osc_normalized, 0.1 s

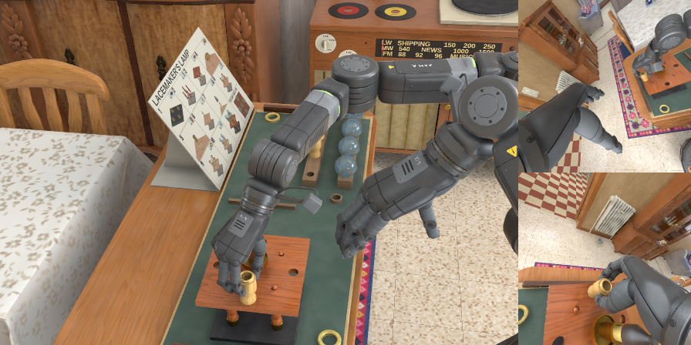R 583 87 182, 0 4 -100, 71 71 2, 25, tips 15 26 124, 23 67 126, 6 65 125, -10 43 56, -22 41 51. L 380 246 432, 0 0 -100, -100 0 0, 96, tips 15 12 123, 21 -106 124, 4 -106 125, -13 -107 122, -28 -104 102. Base. Camera 545 818 994, 0 -79 -61, -100 4 -6

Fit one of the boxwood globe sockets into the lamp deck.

[0.000, 0.000, 0.000, 0.000, 0.000, 0.000, 0.79, -0.004, -0.026, 0.007, 0.004, 0.023, 0.006, 0.000, 0.008, 0.004, 0.000, 0.000, 0.000, 0.000, 0.000, 0.000, 0.000, 0.000, 0.000, 0.000, 0.000, 0.000, -1.00, 0.000, 0.000, 0.000, 0.000, 0.000, 0.000, 0.000, 0.000, 0.000, 0.000, 0.000, 0.000, 0.000, 0.000, 0.000, 0.000, 0.000, 0.000]
